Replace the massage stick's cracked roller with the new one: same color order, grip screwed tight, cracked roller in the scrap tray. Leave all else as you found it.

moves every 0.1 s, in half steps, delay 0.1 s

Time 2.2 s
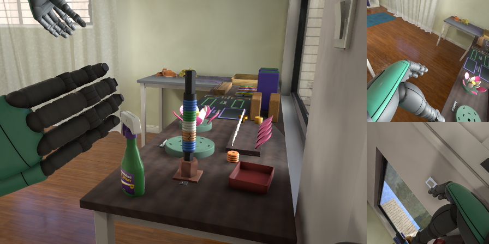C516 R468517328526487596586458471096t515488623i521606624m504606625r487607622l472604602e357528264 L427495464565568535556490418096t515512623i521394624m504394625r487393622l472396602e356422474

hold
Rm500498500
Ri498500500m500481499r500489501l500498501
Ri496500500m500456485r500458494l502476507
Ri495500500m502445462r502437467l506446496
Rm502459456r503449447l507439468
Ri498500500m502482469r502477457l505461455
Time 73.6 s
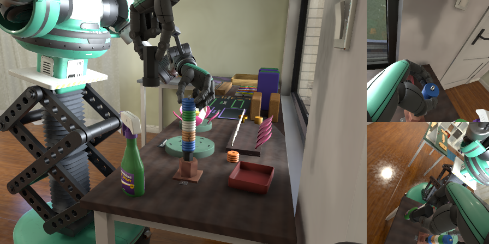C516 R486508390500600500410500544010t515530624i515564625m506545563r490543556l478542551e434449408 L506539438470560426407500538030t515477624i523432625m506433625r491460561l479460555e483534564

L500440500
L494430501r500499497l500499498
L486434503
L468452509
L443476514t502483496r499499499l500499499e497504506
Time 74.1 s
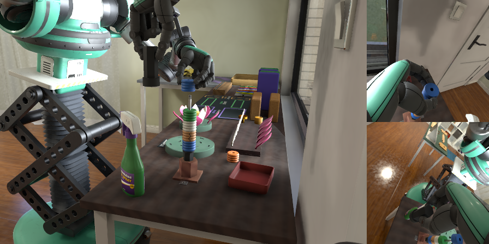C516 R486508390500600500410500544010t515530624i515564625m506545563r490543556l478542551e434449408 L505524439470560426407500538030t515477624i523432625m506432625r491459557l479460552e486532562

L429502517500496500500
L432530518500488500500
L442556515500478500500r500499499
L451580512500470500500
L457596509500464500500e418552506
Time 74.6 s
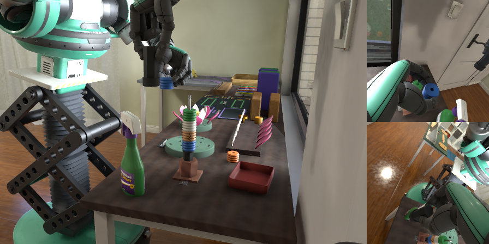C516 R486508390500600500410500544010t515530624i515564625m506545563r490543556l478542551e434449408 L489531443478560423404500527030t515477624i523432625m506433625r490458556l478459551e475541564

L459604509500460500500e412548504
L459606509500458500500e409542499
L459606509502458499500e410534492
L459604509502458499500e413526485
L459604509501458497500e419520480
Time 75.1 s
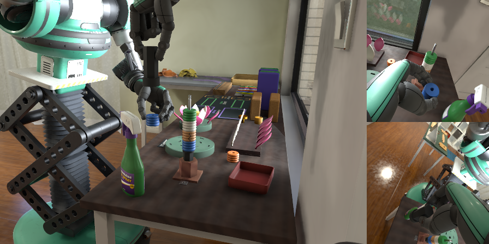C516 R486507390500600500410500544010t515530624i515564625m506545563r490543556l478542551e434449408 L480558445506561421400500492030t515477624i523432625m506433625r490458556l478459551e453550564

L465602506499464498500e434514478
L475592505500476500500e458508483
R500498500 L488578502500488500500
L497564502
L501546502
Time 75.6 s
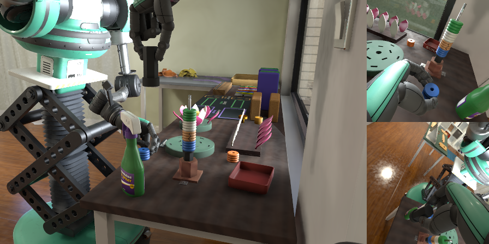C516 R486508390500600500410500544010t515530624i515564625m506545563r490543556l478542551e434449408 L474582446524560424405500470030t515477624i523432625m506433625r490458556l478459551e442552560

L501528502
L500514500
hold
L500500500
hold
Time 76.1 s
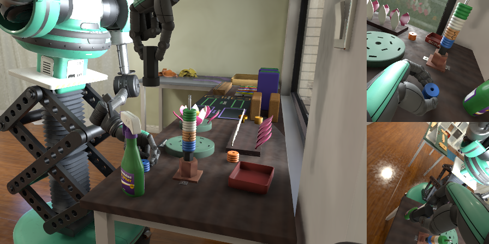C516 R486507390500600500410500544010t515530624i515564625m506545563r490543556l478542551e434449408 L475587446524560424405500470030t516477624i523432625m506433625r490458556l478459551e442552560

hold
L500500500500498500500t500490499i500505499m500504499
L500500500500496500500t500499500i500501500m500501500
L498498501500498500500t500501500i500499500m500499500
L498500501500502500500t500501500i500498500m500498500
L500500500t500501500i500498500m500498500
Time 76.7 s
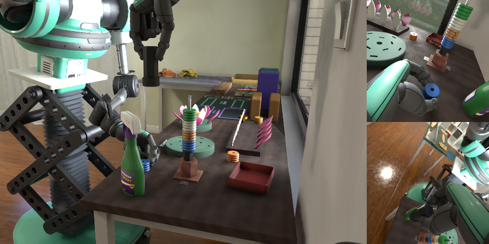C516 R486508390500600500410500544010t515530624i515564625m506545563r490543556l478542551e434449408 L474587446524560424405500469034t516479625i524431626m506431626r490458556l478459551e441553560

Lt500502500i500497500m500497500
Lt500507500i500491500m500491500r500501502l500501502
L499498503t500510500i500489500m500488500r500502506l500501503
L497496511t500507500
L494494522l501501505
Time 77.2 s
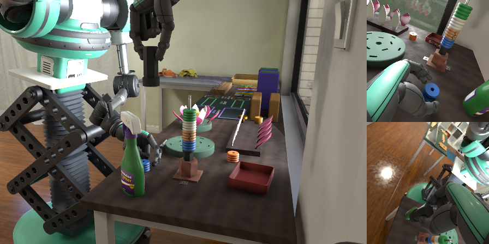C516 R486508390500600500410500544010t515530624i515564625m506545563r490543556l478542551e434449408 L474587447524560424405500470054t515488625i524420626m506419626r490460561l478460554e442553560

L490486538r500500502
L491480549500504500500r500500502l500501504e508496551
L507470540500510500500r500500502l500500502e525492552
L527462524500516500500r500500502
L550450503500526500500r500500502
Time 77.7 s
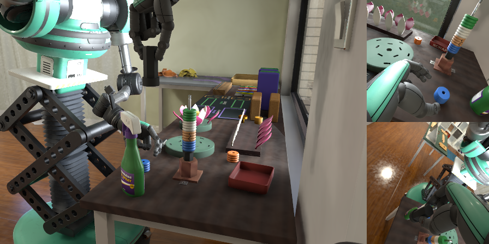C516 R486507390500600500410500544010t515530624i515564625m506545563r490543556l478542551e434449408 L475581456519560423403500476056t515489625i524419626m506418626r490460564l478461559e445551572

L569438492500534500500l500500501
L578430487500538500500r500500501e597466528
L583428487500538500500e605456523
L583426487500540500500e608444519
L582426486500540500500e606434515
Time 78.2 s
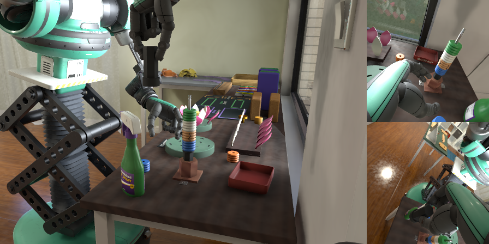C516 R486508390500600500410500544010t515530624i515564625m506545563r490543556l478542551e434449408 L494564453494561421400500508056t515489625i524419626m506418626r490460566l478461560e469542578

L580428486500538500500e601424511
L574434485500536500500e593420505
L559446478500530500500
L538458469500522500500
L512474456498514501500
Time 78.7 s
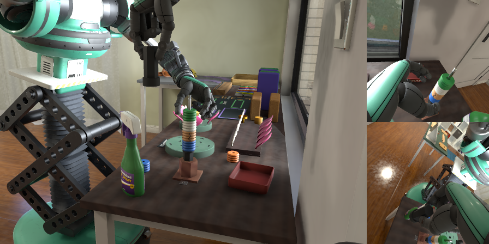C516 R486508390500600500410500544010t515530624i515564625m506545563r490543556l478542551e434449408 L509548448472561425406501535056t515489625i524419626m506418626r490460566l478461560e489525577

L493486448
L485498453
L488498468
L494500485
L498500497
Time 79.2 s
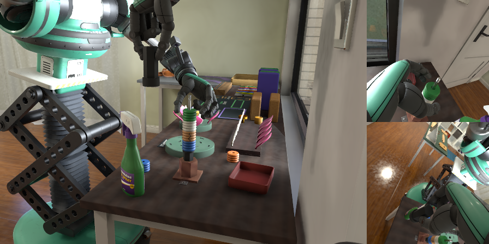C516 R486508390500600500410500544010t515530624i515564625m506545563r490543556l478542551e434449408 L507546438470560426407500538056t515489625i524419626m506418626r490460566l478461560e490526568

hold
hold
L499500498t500497500i500503500m500503500
L499502494t500495500i500505500m500506500
hold
Lt499496500i500505500m500506500
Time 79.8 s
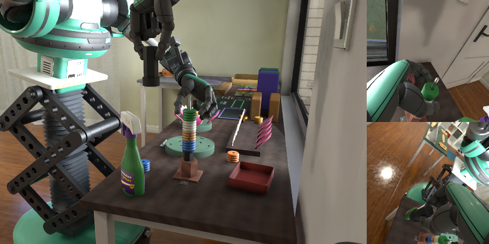C516 R486508390500600500410500544010t515530624i515564625m506545563r490543556l478542551e434449408 L507547437470560426407500538048t516485625i524423626m506423626r490460566l478461560e490527567

Lt499496500i500506500m500506500
Lt500496500i500506500m500506500
Lt500496500i500506500m500506500
Lt500495500i500506500m500506500
Lt500495500i500506500m500506500
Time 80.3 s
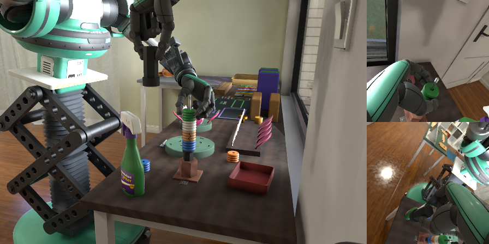C516 R486508390500600500410500544010t515530624i515564625m506545563r490543556l478542551e434449408 L507547437470560426407500538034t515480625i524431626m506431626r490460566l478461560e490527567

Lt500500499i500507500m500501500
Lt500495499i500503499m500503498
Lt501487497i499505498m500506497r500500498l501500498
Lt502480496i499506497m500508497r500500497
Lt502480496i499508498l501500497
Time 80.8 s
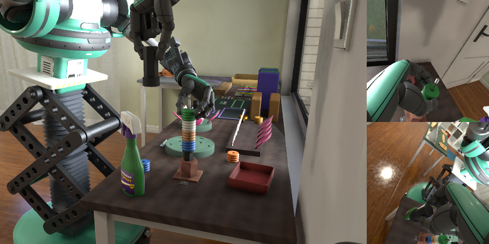C516 R486508390500600500410500544010t515530624i515564625m506545563r490543556l478542551e434449408 L507547437470560426407500538031t515479624i524434625m506433625r490460564l479461558e490527567

Lm500509497r500500497
L500488500i498509498r500500497l501500498
L500474500r500500497l500500498e513484499
L500450500m499509497r500500497l500500498
L500430500
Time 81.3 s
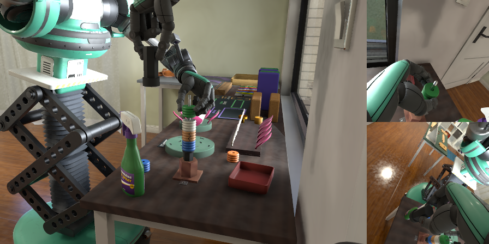C516 R486508390500600500410500544010t515530624i515564625m506545563r490543556l478542551e434449408 L507542437470560426407500538030t515478624i523433626m507433625r490460560l479460555e492524567

L500414500r500499497l500499498
L497416502
L484432504e519472496
L468454509r499499499l500499498e512484500
L446478515
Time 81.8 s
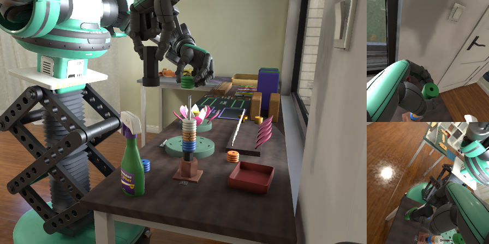C516 R486508390500600500410500544010t515530624i515564625m506545563r490543556l478542551e434449408 L504524438470560426407501538030t515478624i523433626m506433625r490459557l479459552e497518566

L430500519500496500500
L429526517500488500500t501482496r500499499
L439548514500480500500
L451568512501470502500e453556490
L458580510501464502500e445558485
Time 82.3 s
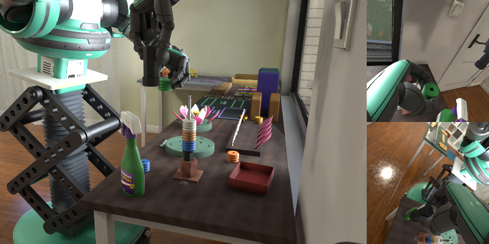C516 R486507390500600500410500544010t515530624i515564625m506545563r490543556l478542551e434449408 L489532442480560423403500525030t515478624i523433626m506433625r490458556l478459551e489528566

L459586509500460500500e438560480
L459590509500460500500e432560479
L459590509502460499500e431554475
L459590509502460499500e429548472
L461584508499462498500e432540470
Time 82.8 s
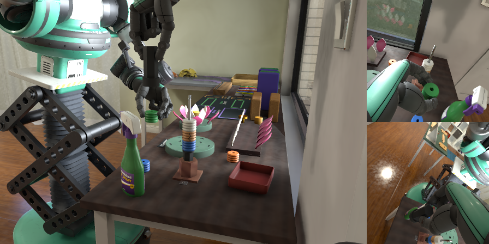C516 R486507390500600500410500544010t515530624i515564625m506545563r490543556l478542551e434449408 L480555445508561421401500490030t515478624i523433626m506433625r490458556l478459551e472542561

L465580506499466498500e437532471
L472578504500474500500e450522478
L481578504500482500500e463516484
L492570502
L498556501
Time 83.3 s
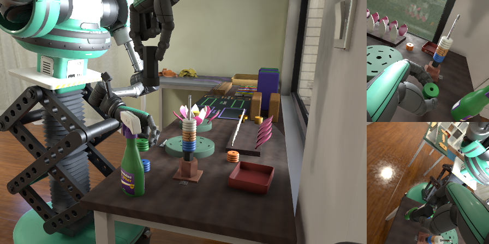C516 R486508390500600500410500544010t515530624i515564625m506545563r490543556l478542551e434449408 L474575446524560424405500470030t515478624i523434626m506433625r490458556l478459551e460548556

L500536500
L498522501
hold
L501502502
hold
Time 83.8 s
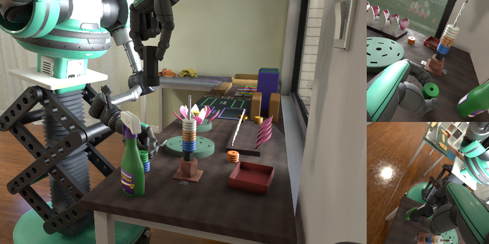C516 R486507390500600500410500544010t515530624i515564625m506545563r490543556l478542551e434449408 L474581446524560424405500470030t515478624i523434626m506433625r490458556l478459551e459549557

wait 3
Lt501483496m500508497r500499500
L500500500502498499500t500492499i500504499m500504499
Lt500501500i500499500m499500500r500501500
Lm500499500r500501500
Lt500501500i500498500m500498500
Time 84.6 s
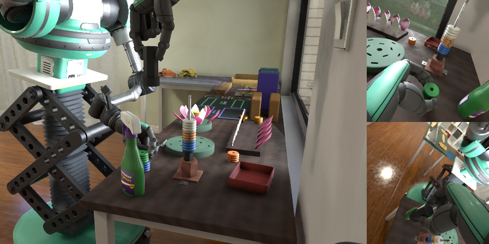C516 R486508390500600500410500544010t515530624i515564625m506545563r490543556l478542551e434449408 L474581446525560424405501469033t515480625i524433626m506432626r490458556l478459551e459549556

Lt500501500i500498500m500498500
Lt500503500i500497500m500496500
Lt500508500i500489500m500490500r500501502l501502502
L498498501t500509500i500487500m500488500r500501506l500502505
L496496509t500505500i500490500l500502505
L494492522500502500500
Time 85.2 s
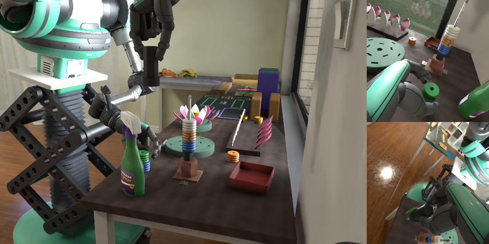C516 R486508390500600500410500544010t515530624i515564625m506545563r490543556l478542551e434449408 L474581447525560424405501469055t515489625i524419626m506419626r490460561l478461555e459549557

L490486538r500500502l501500502
L491482549498504501500r500500502l501500502e516492548
L507478540498510501500r500500502
L529474523500516500500r500500502l500500502
L551466505500524500500r500500502
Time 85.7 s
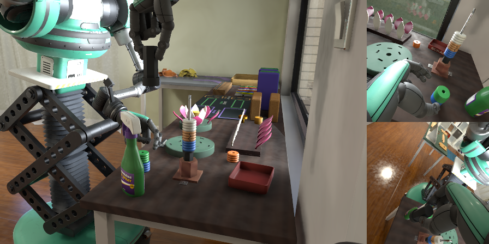C516 R486507390500600500410500544010t515530624i515564625m506545563r490543556l478542551e434449408 L475576456519560423403500476056t515489625i524418626m506418626r490460564l479461558e464546568

L568460493500532500500
L579454489500538500500e577446539
L583452487500540500500e581436537
L584452486500540500500e576430532
L584452486500540500500e569426525
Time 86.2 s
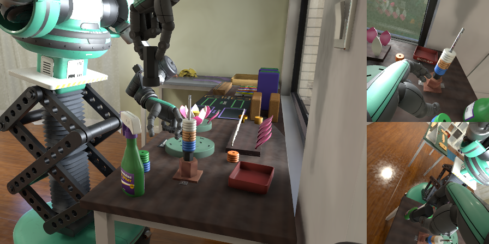C516 R486508390500600500410500544010t515530624i515564625m506545563r490543556l478542551e434449408 L493565453494561421400500508056t515489625i524418626m506418626r490460566l479461559e482533577

L583454487500538500500e566422518
L575456487500536500500e560422507
L560464480500530500500e551434492
L540472470500522500500e539452475
L514484455500514500500e525478460
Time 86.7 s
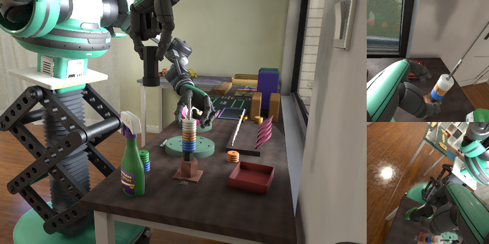C516 R486508390500600500410500544010t515530624i515564625m506545563r490543556l478542551e434449408 L509555448472560425406500535056t515489625i524418626m506418626r490460566l479461559e496516577

L492490447e513496451
L485496453
L487498469500500500500
L494500485
hold
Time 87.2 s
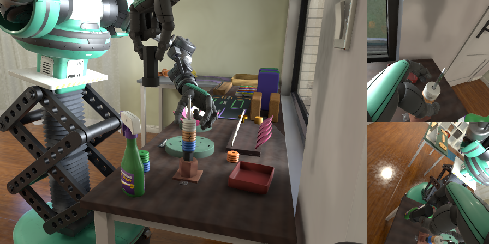C516 R486508390500600500410500544010t515530624i515564625m506545563r490543556l478542551e434449408 L507554438469560426408500538056t515489625i524418626m506418626r490460566l479461559e498516568

hold
hold
L499498498500498500500t500495500i500504500m500505500
hold
L498500497i500505500m500505500
L499500498500502500500t500496500i500506500m500506500
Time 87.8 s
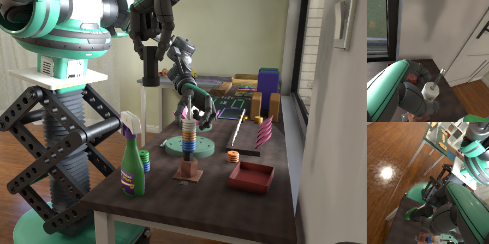C516 R486508390500600500410500544010t515530624i515564625m506545563r490543556l478542551e434449408 L507554438470560426407500537048t515484625i524422626m506422626r490460566l479461559e498516567

Lt500496500i500506500m500506500
Lt500496500i500507500m500506500
Lt500496500i500507500m500506500
Lt500496500i500507500m501506500
Lt500495500i500507500m501506500
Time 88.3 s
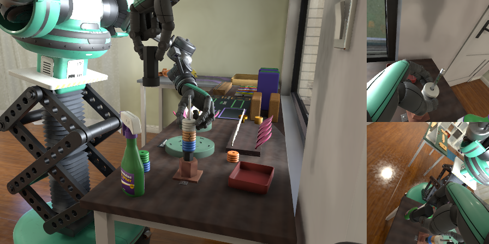C516 R486508390500600500410500544010t515530624i515564625m506545563r490543556l478542551e434449408 L507554438469560426408500538034t515480625i524432626m506431626r490460566l479461559e498516567

Lt500499499i500503499m500501499
Lt500492498i499504498m499503498r500500499
Lt501484496i499507497m499506497r500500497l501500498
Lt502480496i499509498m500508497
Lt502482496r500500497l501499497
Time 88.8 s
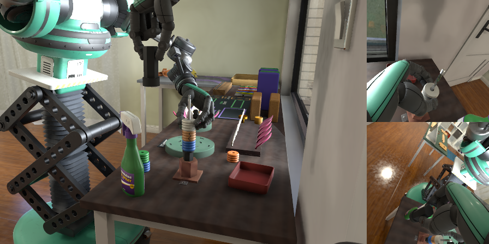C516 R486508390500600500410500544010t515530624i515564625m506545563r490543556l478542551e434449408 L507554438470560426408500538031t515478624i524433625m506432625r490460563l479461558e498516567

L500496500r500500497
L500488500l501500498
L500474500r500500497l500500498
L500452500
L500432500r500499497l500500498e518464503
